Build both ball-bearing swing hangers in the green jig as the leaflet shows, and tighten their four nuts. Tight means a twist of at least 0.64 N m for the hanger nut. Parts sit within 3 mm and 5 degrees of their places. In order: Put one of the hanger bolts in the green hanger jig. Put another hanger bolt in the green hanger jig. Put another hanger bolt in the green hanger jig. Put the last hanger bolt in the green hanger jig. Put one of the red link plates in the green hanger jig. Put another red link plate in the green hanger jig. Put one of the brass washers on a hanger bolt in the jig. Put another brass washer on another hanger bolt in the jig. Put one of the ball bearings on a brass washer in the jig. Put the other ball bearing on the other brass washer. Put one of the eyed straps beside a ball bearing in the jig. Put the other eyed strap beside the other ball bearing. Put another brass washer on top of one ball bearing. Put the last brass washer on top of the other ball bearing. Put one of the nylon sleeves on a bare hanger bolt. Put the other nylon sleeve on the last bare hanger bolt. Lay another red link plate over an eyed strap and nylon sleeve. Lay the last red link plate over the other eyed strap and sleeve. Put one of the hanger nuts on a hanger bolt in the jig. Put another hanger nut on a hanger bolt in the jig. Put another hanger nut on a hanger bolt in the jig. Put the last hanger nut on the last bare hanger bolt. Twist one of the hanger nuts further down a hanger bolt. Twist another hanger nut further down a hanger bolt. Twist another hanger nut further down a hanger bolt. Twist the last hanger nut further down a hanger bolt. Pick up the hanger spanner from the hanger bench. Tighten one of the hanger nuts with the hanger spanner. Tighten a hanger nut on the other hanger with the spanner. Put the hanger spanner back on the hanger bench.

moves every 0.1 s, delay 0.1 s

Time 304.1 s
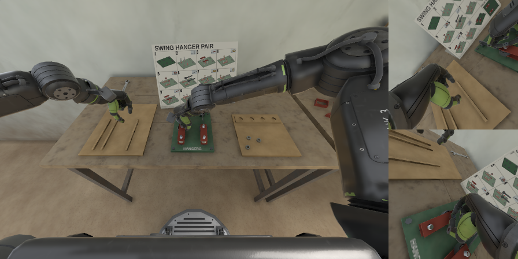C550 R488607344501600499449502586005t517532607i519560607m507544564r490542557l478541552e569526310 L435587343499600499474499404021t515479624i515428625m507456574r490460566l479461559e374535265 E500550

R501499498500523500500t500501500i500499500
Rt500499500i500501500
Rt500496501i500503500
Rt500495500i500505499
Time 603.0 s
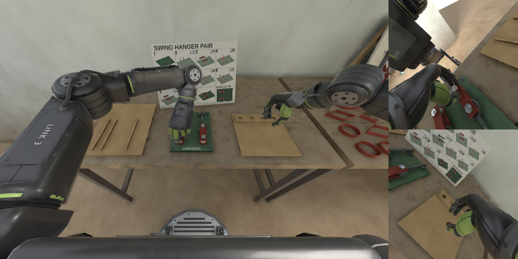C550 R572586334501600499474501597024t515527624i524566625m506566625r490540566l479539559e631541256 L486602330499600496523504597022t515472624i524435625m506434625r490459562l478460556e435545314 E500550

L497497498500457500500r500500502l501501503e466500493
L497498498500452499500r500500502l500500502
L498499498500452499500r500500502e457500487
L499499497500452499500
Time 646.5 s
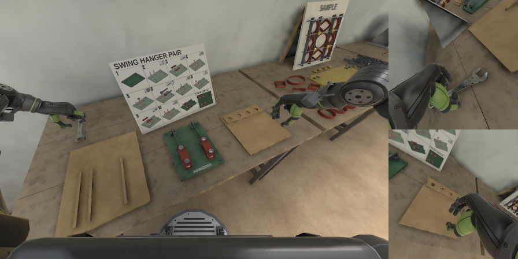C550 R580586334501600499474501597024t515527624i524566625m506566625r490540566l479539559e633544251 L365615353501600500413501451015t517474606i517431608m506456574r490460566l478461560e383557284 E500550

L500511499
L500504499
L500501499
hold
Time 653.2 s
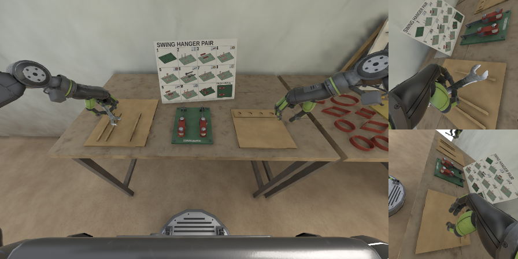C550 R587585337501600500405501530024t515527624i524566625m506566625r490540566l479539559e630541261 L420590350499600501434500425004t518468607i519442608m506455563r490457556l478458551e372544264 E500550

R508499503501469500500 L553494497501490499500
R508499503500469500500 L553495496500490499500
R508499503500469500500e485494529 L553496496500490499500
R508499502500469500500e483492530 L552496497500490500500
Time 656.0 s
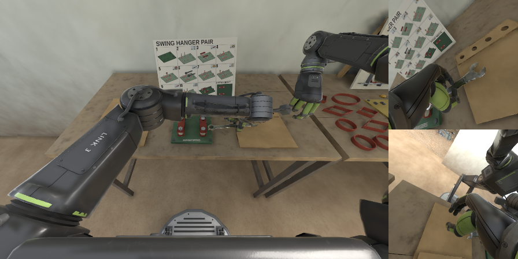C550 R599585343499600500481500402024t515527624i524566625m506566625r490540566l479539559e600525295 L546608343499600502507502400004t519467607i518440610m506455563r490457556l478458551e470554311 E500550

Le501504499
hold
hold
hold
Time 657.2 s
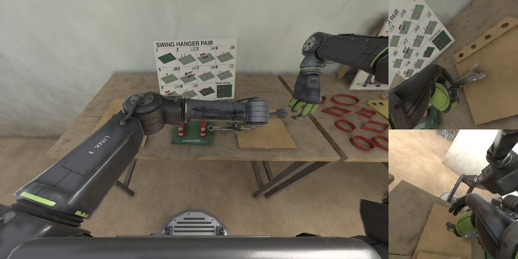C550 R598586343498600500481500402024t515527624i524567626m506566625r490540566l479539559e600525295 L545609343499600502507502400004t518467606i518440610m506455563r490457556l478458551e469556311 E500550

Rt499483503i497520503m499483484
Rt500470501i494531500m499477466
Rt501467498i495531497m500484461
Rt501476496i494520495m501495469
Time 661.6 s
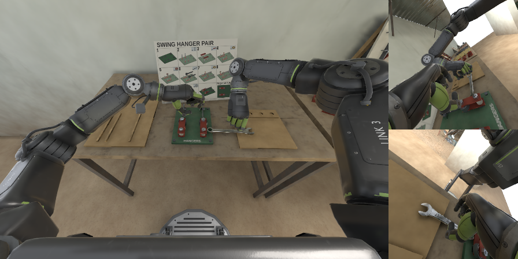C550 R544606343499600497498497400017t517524606i517569607m506543575r490540566l479539559e580538310 L503583343559581500419559496015t517475606i517431608m506457574r490459566l479461559e402579295 E500550

R498509499t501504499i501496499m500500499r500501500l500499500 L498499499502506497500
R500502499t500499501i499503502m500500501l500500501
Rr500500501 L501499499500500500500
hold
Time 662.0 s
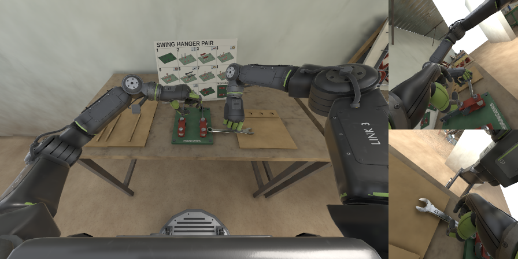C550 R543609343498600497498497400013t517527606i517567608m506543574r490541566l479539559e579540310 L502583343562579499421562501015t517475606i517431608m506457574r490459566l479461559e403581295 E500550

hold
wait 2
R501499499 L501500499
R502499499
hold
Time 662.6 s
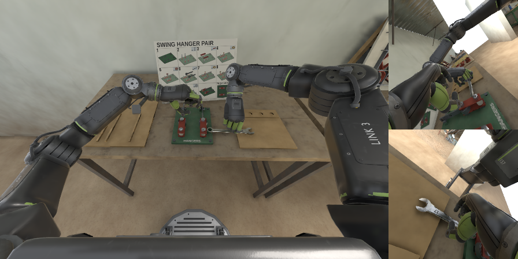C550 R544609343498600497498497400015t517526606i517568608m506543574r490541566l479539560e579540310 L503583343562579499421562501015t517475606i517431608m506457574r490459566l479461559e403581295 E500550

hold
hold
R500507500e494501502
R499515500500499500500e493507503
R499515500
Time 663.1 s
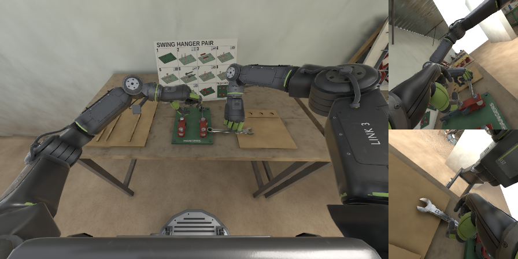C550 R544611343498600497498497400015t517526606i517568608m506543574r490541566l479539560e578541311 L503583343562579499421562501015t517475606i517431608m506457574r490459566l479461559e403581296 E500550

R500511499
R500509499
R500507499
R500504499
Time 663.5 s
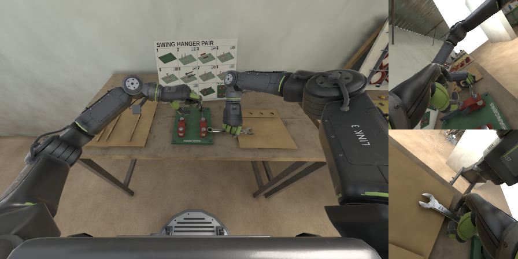C550 R543617343498600497499497400015t517526606i517568608m506543574r490541566l479539560e577544311 L503583343562579499421562501015t517475606i517431608m506457574r490459566l479461559e403581295 E500550

hold
hold
Rt501505500i501495500
hold
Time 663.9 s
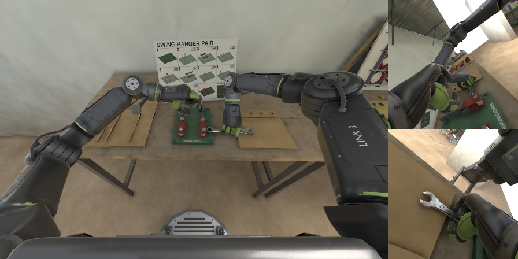C550 R543617343498600497499497400012t517528606i517566608m506543574r490541566l479539560e577544311 L503583343562579499421562501015t517475606i517431608m506457574r490459566l479461559e403581295 E500550

Ri501495500
Rt500502500i500495500
Ri500499499
Rt500501500
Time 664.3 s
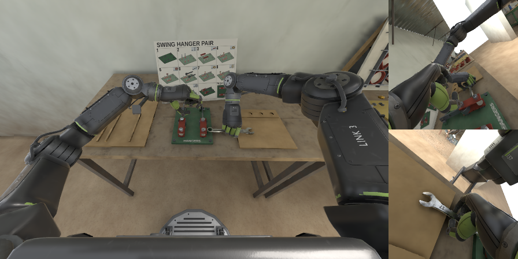C550 R543617343498600497499497400007t518531606i518563608m506543574r490541566l479539560e577544311 L503583343562579499421562501015t517475606i517431608m506457574r490459566l479461559e403581295 E500550

Rt500503500
Rt500504500
Rt500503498i500496498m500500499
Rt501512494i502487494m500500497r500500498l500500498
Rt502519488i504480488r500500497
Rt503521487i505480487m500500497l501500497
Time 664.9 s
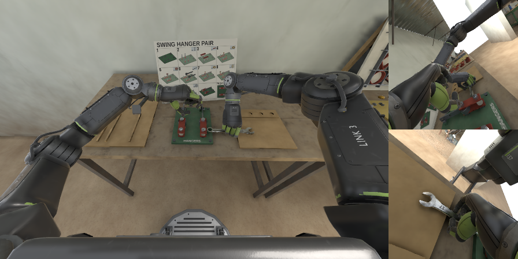C550 R543617343498600497499497400003t517534605i518561606m506543572r490541564l479539558e577544311 L503583343562579499421562501015t517475606i517431608m506457574r490459566l479461559e403581295 E500550

Rt503522487i504480488m500500497r500500497l501501497
Rt503521488m500500497r500500497
Rm500500497l500500498
Ri504479487m500500497r500500497l500500498
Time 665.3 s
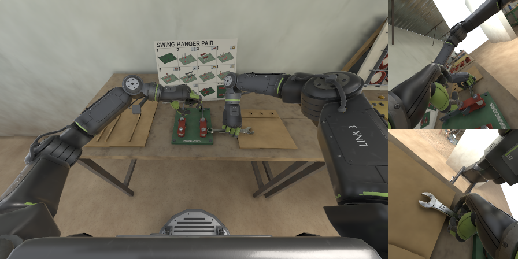C550 R543617343498600497499497400002t518535605i519561607m506543568r490540561l479540555e577544311 L503583343562579499421562501015t517475606i517431608m506457574r490459566l479461559e403581295 E500550

hold
Rm500500497r500500497l500501498
hold
Rt503519489i504480488m500501497r499501498l500501498
R500496499t502515491i503483490l500501498
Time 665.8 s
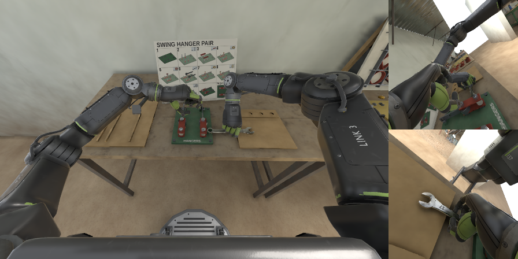C550 R543617343498600497499497400002t518535605i518561607m506544564r490541558l479541553e577544311 L503583343562579499421562501015t517475606i517431608m506457574r490459566l479461559e403581295 E500550

R500492499t502513493i503485492
R500487499t502512494i503487493m500501499r500501499
R500483499t501511495i502488494
R500478499t501510495i502489494r500501499e500488498
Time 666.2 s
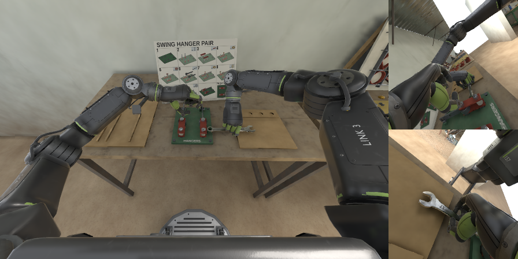C550 R543613343498600497499497400004t518534606i520561607m506545563r490542556l478542551e578542311 L503583343562579499421562501015t517475606i517431608m506457574r490459566l479461559e403581295 E500550

R500476499i500489494r500501499e499486498
R500477499t502509495i502490495
R500479498i502490495
R500487499
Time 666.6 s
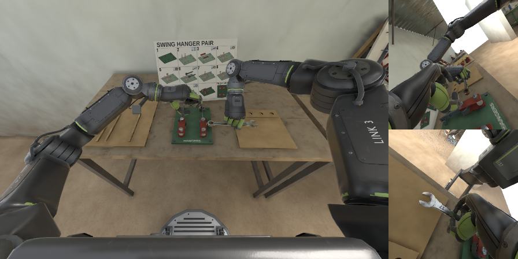C550 R543603344498600497499497400004t518534606i519561607m506545563r490543556l478542551e579536310 L503583343562579499421562501015t517475606i517431608m506457574r490459566l479461559e403581295 E500550

R501495499
Rt500509496
hold
Ri502491495
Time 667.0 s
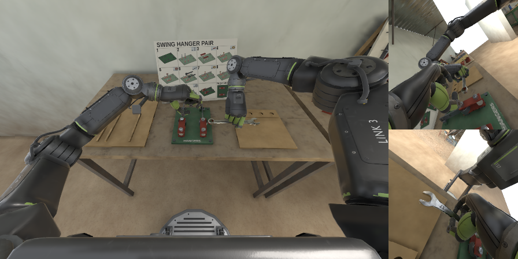C550 R543602344498600497499497400004t518534606i518561607m506545563r490543556l478542551e579536310 L503583343562579499421562501015t517475606i517431608m506457574r490459566l479461559e403581295 E500550

Lt513493503i499491505m500500506r500501501
Lt536476500i500469510m498490532r500500517l500502505
Lt547457490i502445503m497447551r496473548l497494528
Lt537444475i506438486m498403530r492421546l488461544
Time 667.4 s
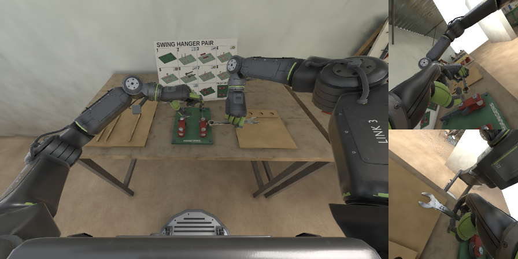C550 R543602344498600497499497400004t517534606i519561607m506545563r490543556l478542551e579536310 L503583343562579499421562501021t559447605i517389617m503432619r488452600l482460576e403581295 E500550

Lt508442466i508456480m500401497r492402517l478424526
Lt491458473i508480485m501437477r496423488l482424500
Lt488478484i505497497m501487491l493455487
Lt493496499i499512511m500506504r500489491l500489492
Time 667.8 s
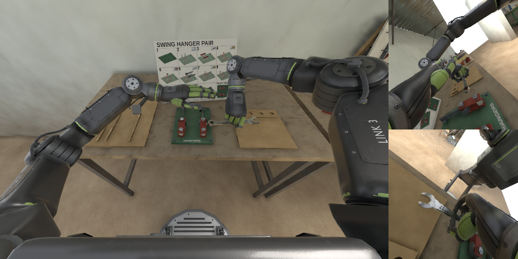C550 R543602344498600497499497400004t517534606i519561607m506545563r490543556l478542551e579536310 L503583343562579499421562501025t558397573i526359600m504353608r482360603l459383591e403581295 E500550

Lt497515510i492540526m499545520r501520512l501507505
Lt490531515i491571527m500586500r504567515l507540513
Lt478543510i495580513m502593465r507596484l515571493
Lt469545497i499555502m503561454r507578455l516568467
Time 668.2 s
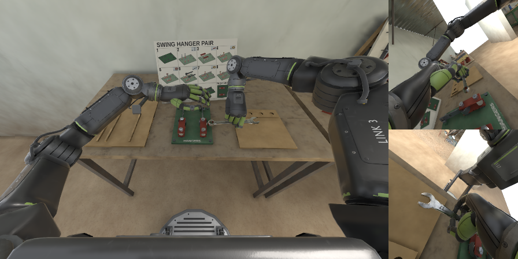C550 R543602344498600497499497400004t517534606i519561607m506545563r490543556l478542551e579536310 L503583343562579499421562501000t542430588i516436628m505449599r488442606l473439598e403581295 E500550

Lt475532496i501525497m502520464r504537453l507540460
Lt485516496l504511474
Lt494506497m500501494r500501493l504500492
R499498499 L501501499t498501497i500504499m500500497r500499495l502500495
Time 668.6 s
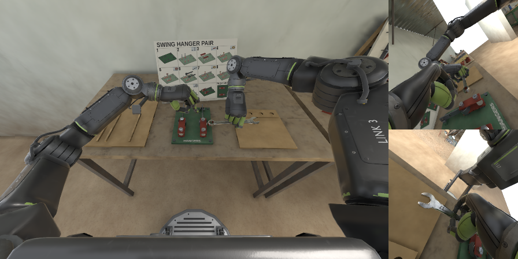C550 R543602344498600497499497400004t517534606i519561607m506545563r490543556l478542551e579536310 L503583343562579499421562501000t523454583i517449626m506457576r490461570l476462564e403581295 E500550

R497497503501504502500t502509496 L501508499t499501498i500503499l501499496
R495496507501509504500 L500517499t499501499
R491497514500517503500 L500520499
R487499521500523501500e484510506 L500519499
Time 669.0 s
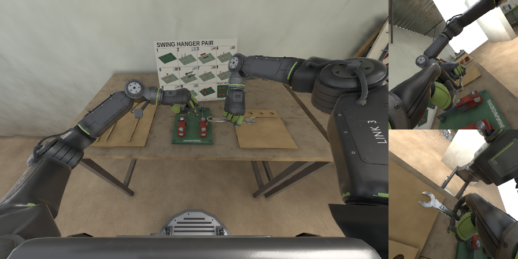C550 R540602349494600498480497402004t518534606i519561607m506545563r490543556l478542551e578538311 L503591343562579499421562501000t522455581i517452625m506456574r490460566l477461560e404584294 E500550

R485500525500527500500e483514505 L500511499
R485500525501529500500e487516505
R488500524501530500500
R490500523501530500500
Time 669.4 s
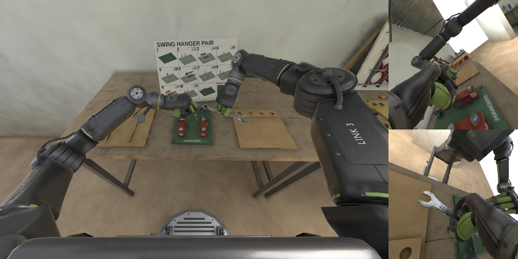C550 R535602359495600500445497416004t518534606i519561607m506545563r490543556l478542551e572544313 L503593343562579499421562501000t522456581i517452625m506456574r490460566l477461560e404586293 E500550

R492500521500531500500e501515500
R494500519501530501500 L500499499
R497501518501530501500
R497499517501531500500
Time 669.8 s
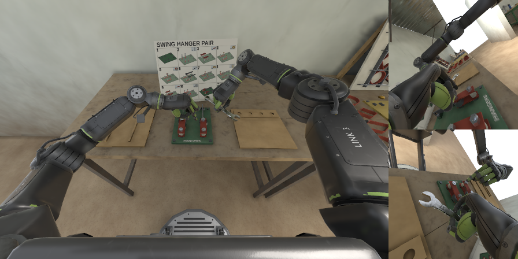C550 R532603368495600502414497450004t518534606i519561607m506545563r490543556l478542551e575548312 L503593343562579499421562501000t522456581i517452625m506456574r490460566l477461560e404586293 E500550

R498499514501531500500
R498499511501530500500
R499499508501530500500
R499499506501530501500
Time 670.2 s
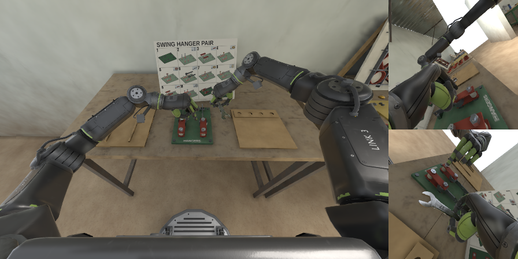C550 R531604374498600503400498494004t518534606i519561607m506545563r490543556l478542551e585546309 L503593343562579499421562501000t522456581i517452625m506456574r490460566l477461560e404586293 E500550

R500499504501530501500
R500500502501530500500
R498500498500530500500
R497499496500530501500e508475492
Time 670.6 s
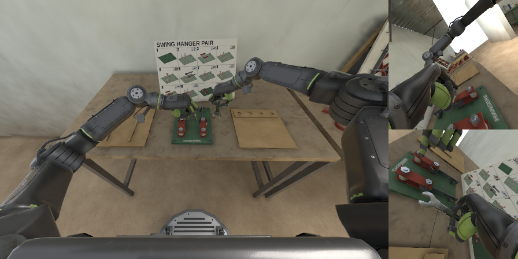C550 R530605375500600504408498538004t518534606i519561607m506545563r490543556l478542551e593541304 L503593343562579499421562501000t522456581i517452625m506456574r490460566l477461560e404586293 E500550

R497498495501527500500
R497499495500522500500
R497502496500516500500e495485499
R498505498500510500500e496495501
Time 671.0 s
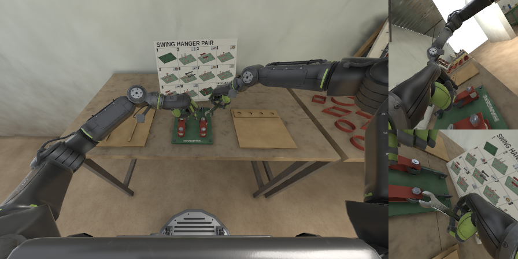C550 R530605374501600504426498567004t518534606i519561607m506545563r490543556l478542551e593530302 L503593343562579499421562501000t522456581i517452625m506456574r490460566l477461560e404586293 E500550

R499504498500505500500e497498501
Re499501501
hold
hold
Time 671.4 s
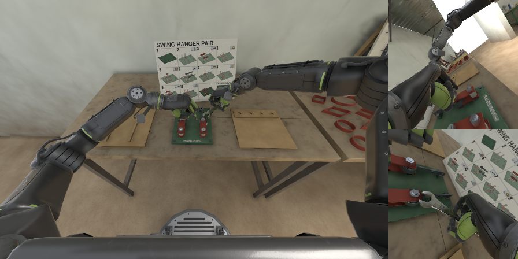C550 R529607374502600504429498570004t518534606i519561607m506545563r490543556l478542551e593530302 L503593343562579499421562501000t522456581i517452625m506456574r490460566l477461560e404586293 E500550

R497501499500501500500
R494504499501502499500e495502503
R495505498
R498504498
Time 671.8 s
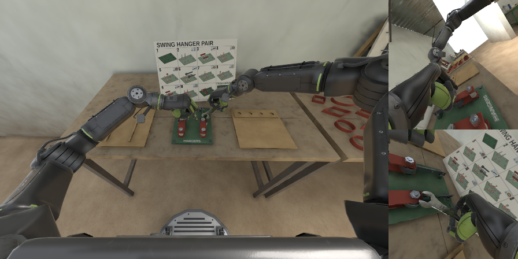C550 R528609373503600505430499571004t518534606i519561607m506545563r490543556l478542551e591530303 L503593343562579499421562501000t522456581i517452625m506456574r490460566l477461560e404586293 E500550

R500502498
hold
hold
hold
L505509499
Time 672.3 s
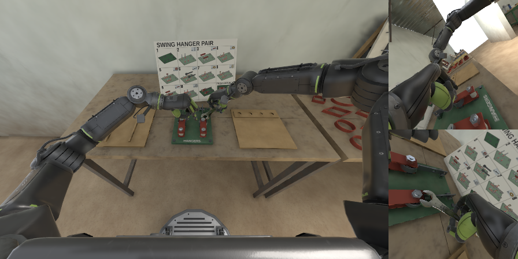C550 R527610373503600505430498571004t518534606i519561607m506545563r490543556l478542551e591530303 L503593343562579499421562501000t522456581i517452625m506456574r490460566l477461560e404586293 E500550

L509518500
L511521500
L509520500
L506517499e505505500
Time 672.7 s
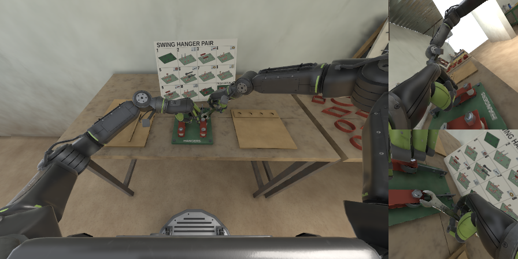C550 R528610373503600505430498571004t518534606i519561607m506545563r490543556l478542551e591530303 L506600343562579499421562501000t522456581i517452625m506456574r490460566l477461560e408590293 E500550

L503513500e502503500
R500497498501500499500e502503500 L500511500e502504499
R501496497502500498500e503502499 L500512499500500501500i500502499e503506498
R500497497e502500499 L500512499i500502499
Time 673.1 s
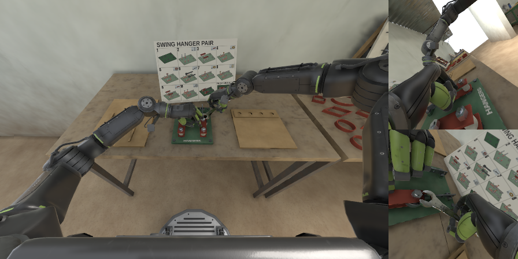C550 R528609373504600506430498571004t518534606i519561607m506545563r490543556l478542551e592531303 L507605344562578499422562501000t522456581i517449625m506456574r490460566l477461560e408591293 E500550

R499498498501500499500e501501500 Li500502499
R499499500e501503500 Li501505499
R498500501e501506501 Li501506498
R496499502500496500500e502512502 Li501507498
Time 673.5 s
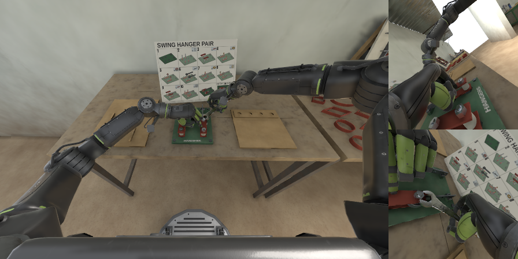C550 R527609373505600507430499571004t518534606i519561607m506545563r490543556l478542551e593532304 L507605344562578499422562501000t522456581i517448626m506456574r490460566l477461560e409591293 E500550

R494498504501492500500
R493499503500490500500 L502511499i501507498
R493498503500490500500 Li501506498
R493499503500491500500 Li501508497
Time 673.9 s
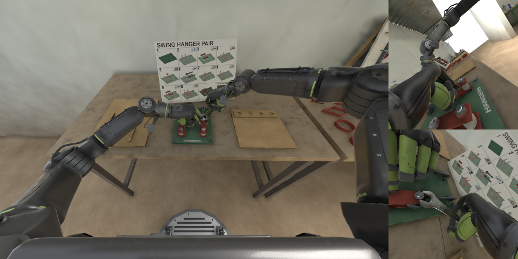C550 R524609375504600508421498561004t518534606i519561607m506545563r490543556l478542551e592538305 L507605344562578499422562501000t522456581i517449625m506456574r490460566l477461560e409591293 E500550

R493499503500492500500
R495499501500494501500
R497499499500496501500 Li501506498
R497498499501496500500
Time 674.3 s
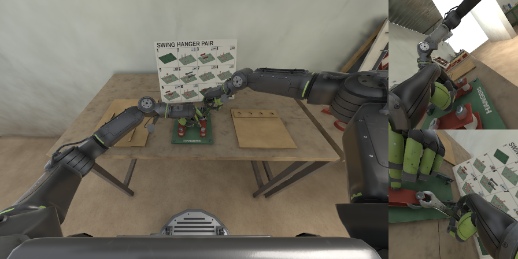C550 R522609376503600508416498554004t518534606i519561607m506545563r490543556l478542551e591542306 L507605344562578499422562501000t521456580i517452624m506456574r490460566l477461560e409591293 E500550

R497499499501496500500t503509496
R500499497500500500500 Li501505498
R503499496499503500500 Li501506498
R502498496
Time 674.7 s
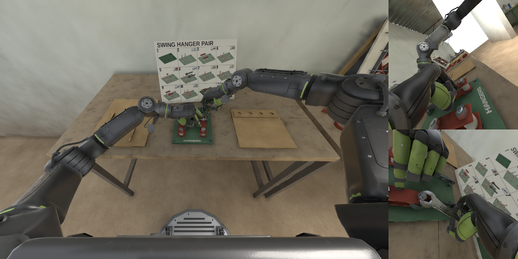C550 R521609375503600508415498552004t519533606i519561607m506545563r490543556l478542551e591542306 L507605344562578499422562501000t521456580i517452625m506456574r490460566l477461560e409591293 E500550

R500499497500500500500
hold
hold
Li501507497
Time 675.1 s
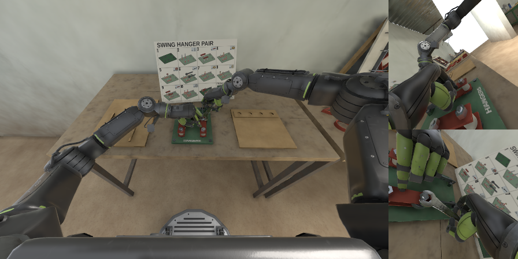C550 R521609374503600508415498552004t519533606i519561607m506545563r490543556l478542551e592541306 L507605344562578499422562501000t522456580i517451625m506456574r490460566l477461560e409591293 E500550

R500499500
Li501508497
hold
R500499500
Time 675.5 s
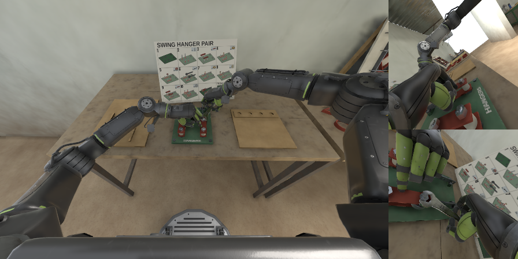C550 R521609374503600508415498552004t519533606i519561607m506545563r490543556l478542551e592541306 L507605344562578499422562501000t522456580i517450625m506456574r490460566l477461560e409591293 E500550

hold
R500499500 Li502509497
Li502510497
Li502511496
hold
R500499498 Li501511496
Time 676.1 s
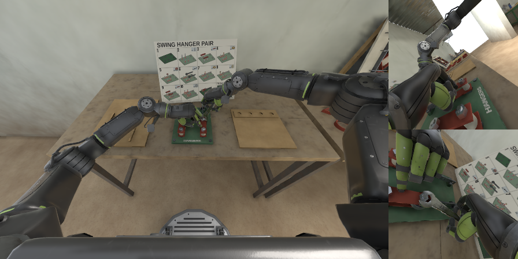C550 R521609374503600508415498552004t519533606i519561607m506545563r490543556l478542551e592541306 L507605344562578499422562501000t522456580i517450625m506456574r490460566l477461560e409591293 E500550

R499499494501500500500 Li502511496
R501499492501503500500t501509496
R505499493500509500500 Li502510496
R509499493500514500500e502479495
